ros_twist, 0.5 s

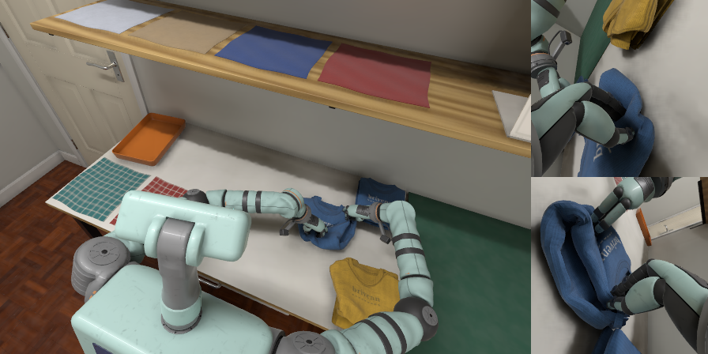R 641 -274 841, 32 13 -94, 0 99 13, 0, tips 12 33 105, 19 42 106, 3 41 105. L 538 -174 821, 21 0 -98, -17 98 -3, 20, tips 13 -24 104, 18 -56 105, 3 -57 105. Base. Camera 4 -168 1641, 64 22 -74, 38 -92 5

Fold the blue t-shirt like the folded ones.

right_twist: {linear: {x: 0.004, y: -0.030, z: 0.004}, angular: {x: 0.14, y: -0.01, z: 0.00}}
right_gripper: {position: 0.000}
right_thumb: {thumb_x: 0.000, thumb_y: 0.000, thumb_z: 0.000}
right_index: {index_x: 0.000, index_y: 0.000, index_z: 0.000}
right_middle: {middle_x: 0.000, middle_y: 0.000, middle_z: 0.000}
left_twist: {linear: {x: 0.000, y: 0.000, z: 0.000}, angular: {x: 0.00, y: 0.00, z: 0.00}}
left_gripper: {position: 0.020}
left_thumb: {thumb_x: 0.000, thumb_y: 0.000, thumb_z: 0.000}
left_index: {index_x: 0.000, index_y: 0.000, index_z: 0.000}
left_middle: {middle_x: 0.000, middle_y: 0.000, middle_z: 0.000}
cmd_vel: {linear: {x: 0.000, y: 0.000}, angular: {z: 0.000}}
